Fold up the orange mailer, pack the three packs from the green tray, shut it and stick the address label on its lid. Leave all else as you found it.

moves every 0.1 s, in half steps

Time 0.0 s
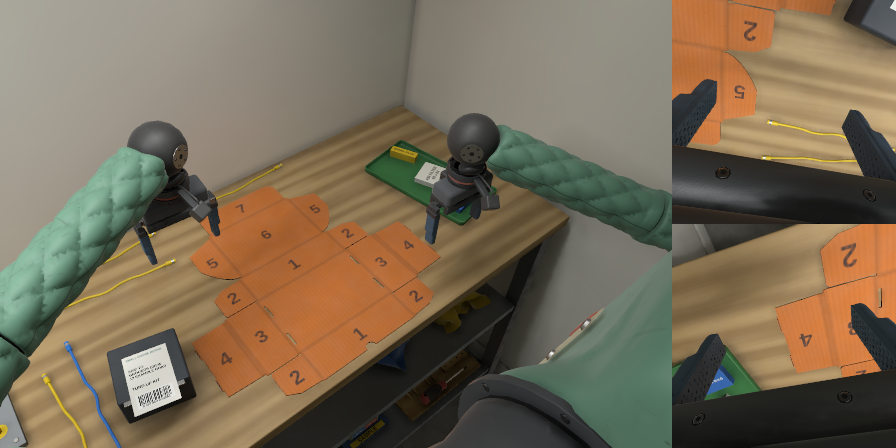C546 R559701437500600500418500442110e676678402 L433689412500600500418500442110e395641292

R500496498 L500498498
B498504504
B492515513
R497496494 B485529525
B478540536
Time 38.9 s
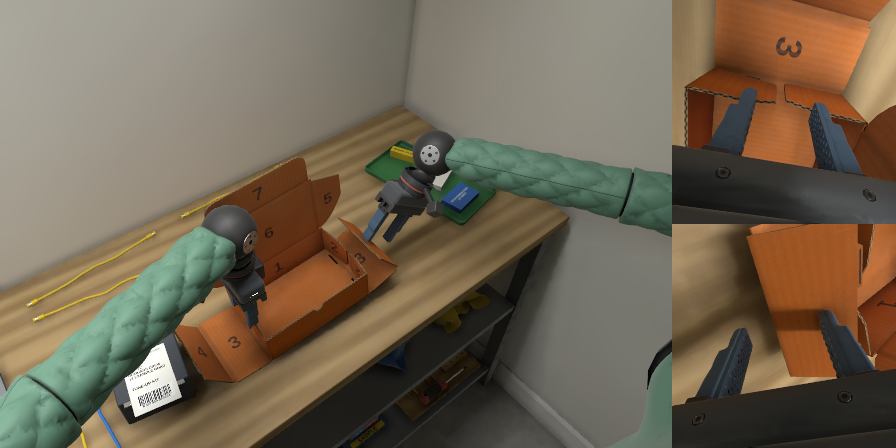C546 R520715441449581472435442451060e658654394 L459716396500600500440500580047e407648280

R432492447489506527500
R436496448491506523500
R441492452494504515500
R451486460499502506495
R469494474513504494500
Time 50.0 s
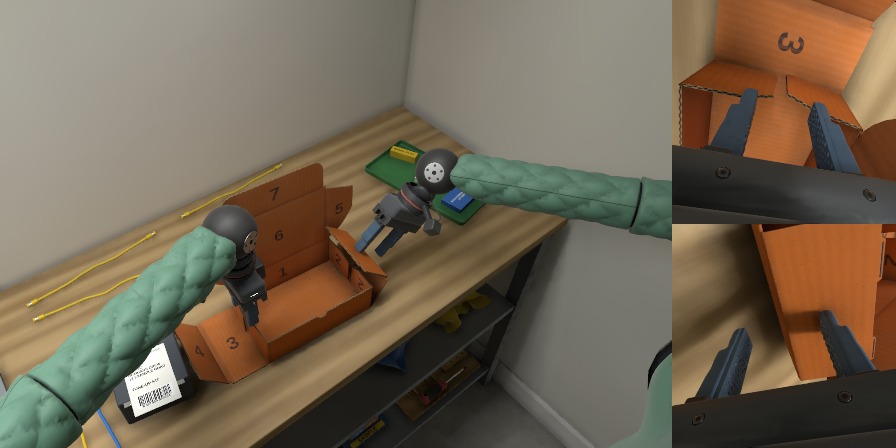C546 R516715433440575473437435458060e662653392 L459716396500600500440500580045e407648280

R441494458496506518500
R443486459497504512500
R452480464501502504496
R469490476513504492500
R488506486523508481492
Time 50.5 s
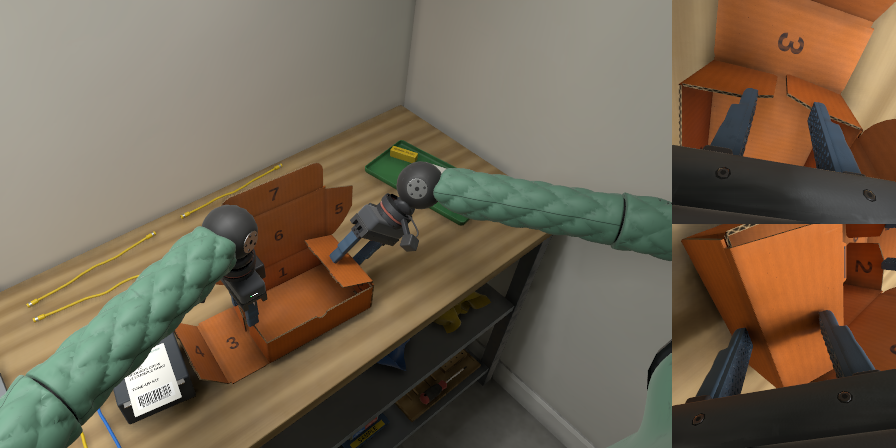C546 R505714425437575478437435458053e657660390 L459716396500600500440500580045e407648280

R497510496527508477500
R496510500529508477497
R496510501531508478500
R494512501531508478497
R496512501533506478500
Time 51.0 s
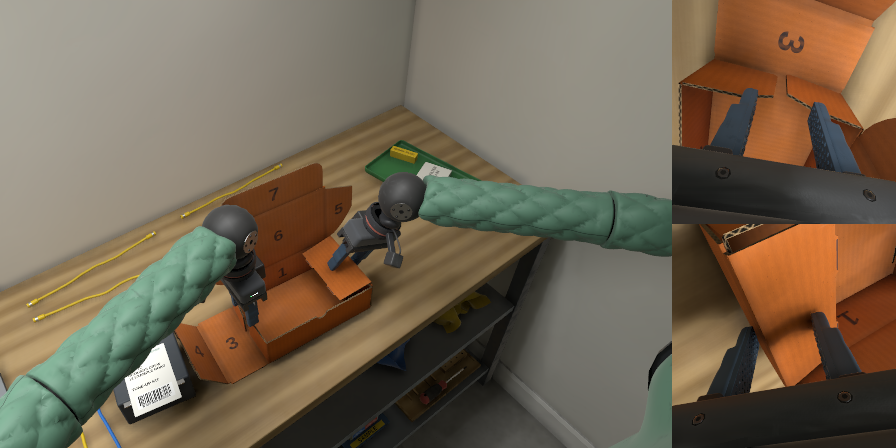C546 R504717425454589504423462449048e653659394 L459716396500600500440500580045e407648281

R498516502531504478493
R501520504533504478500
R501524506533504478492
R501530508535502478500
R501536508533502482497
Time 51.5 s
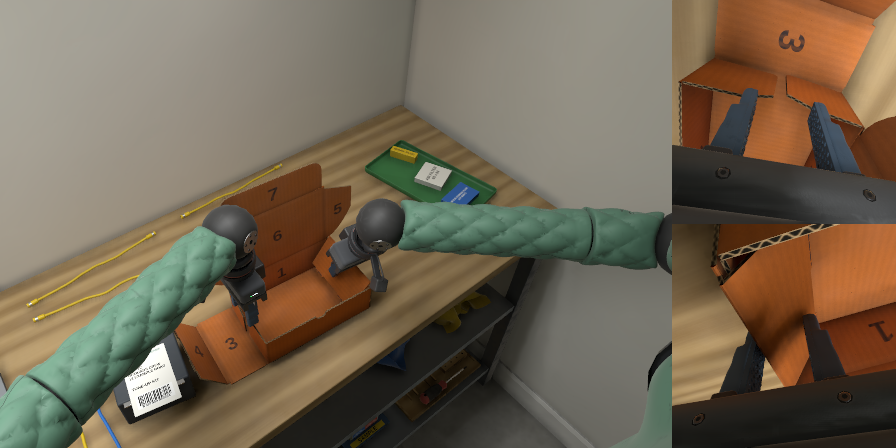C546 R504722428472590532417494444031e645665394 L459716396500600500440500580045e407648281

R503538506527502491500
R501536506520500502495
R509526507512500503500
R513516508504500502473
hold
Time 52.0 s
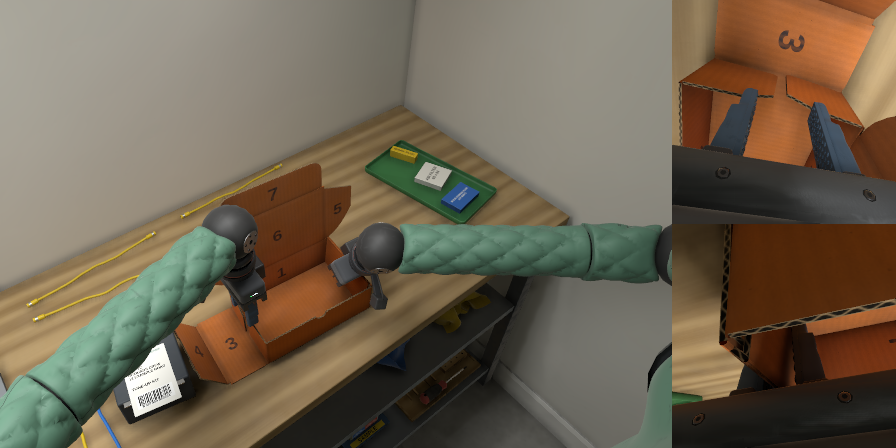C546 R505728429471586543417500444015e645668391 L459716396500600500440500580045e407648281

R506502503
R506496503495500505500
R508490503491500511500
R508492503498502504500
R504494499503500494500
